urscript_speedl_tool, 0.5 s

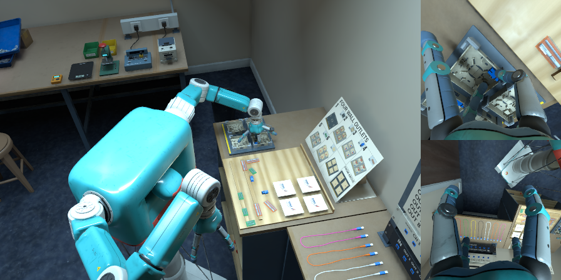R -64 856 517, 0 100 0, 47 0 88, 126, tips 0 -73 123, 72 0 123, 0 72 123, -72 0 123. L 162 1299 1348, 8 100 0, 14 -1 -99, 23, tips 0 19 124, 96 0 108, 0 -18 123, -97 0 107. Base. Camera 2170, -5 69 72, 100 7 0

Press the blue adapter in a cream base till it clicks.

speedl(in_tool([0.000, 0.000, 0.000, 0.00, 0.00, 0.00]), a=5) # right
rq_move(0) # right
set_thumb([0.000, 0.000, 0.000]) # right
set_index([0.000, 0.000, 0.000]) # right
set_middle([0.000, 0.000, 0.000]) # right
set_ring([0.000, 0.000, 0.000]) # right
speedl(in_tool([-0.007, -0.019, 0.018, 0.02, -0.14, 0.00]), a=5) # left
rq_move(208) # left
set_thumb([0.000, 0.000, 0.000]) # left
set_index([0.002, 0.000, -0.002]) # left
set_middle([0.000, 0.000, 0.000]) # left
set_ring([0.000, 0.000, 0.000]) # left
set_base([0.000, 0.000, 0.000])
